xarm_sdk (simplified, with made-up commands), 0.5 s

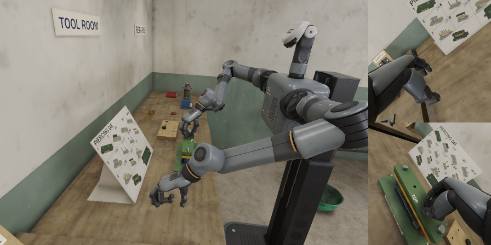R 493 -65 144, 2 -1 -100, 85 53 1, 20, tips 16 29 123, 25 65 124, 6 66 124, -14 42 57. L 520 420 114, 0 0 -100, -100 -4 0, 65, tips 17 -6 123, 27 -87 125, 6 -87 125, -13 -40 66. Base. Camera 451 976 633, 7 -92 -38, -99 -10 6
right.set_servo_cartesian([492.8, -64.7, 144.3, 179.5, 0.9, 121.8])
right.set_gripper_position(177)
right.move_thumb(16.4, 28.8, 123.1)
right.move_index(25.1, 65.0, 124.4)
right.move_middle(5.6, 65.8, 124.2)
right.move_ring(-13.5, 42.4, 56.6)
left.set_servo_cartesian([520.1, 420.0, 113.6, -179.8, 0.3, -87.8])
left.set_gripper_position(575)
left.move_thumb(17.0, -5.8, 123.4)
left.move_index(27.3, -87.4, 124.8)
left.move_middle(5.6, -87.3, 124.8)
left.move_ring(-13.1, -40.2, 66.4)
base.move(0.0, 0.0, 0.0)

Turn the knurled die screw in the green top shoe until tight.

right.set_servo_cartesian([496.8, -64.2, 143.9, 178.4, -0.9, 60.8])
right.set_gripper_position(39)
right.move_thumb(18.6, 41.6, 119.9)
right.move_index(24.1, 57.8, 122.4)
right.move_middle(5.6, 58.6, 122.1)
right.move_ring(-13.4, 42.2, 56.8)
left.set_servo_cartesian([520.0, 420.2, 113.1, -179.8, 0.2, -87.8])
left.move_thumb(16.9, -5.9, 123.5)
left.move_index(27.4, -87.2, 124.8)
left.move_middle(5.6, -88.1, 124.1)
left.move_ring(-13.3, -40.2, 66.5)
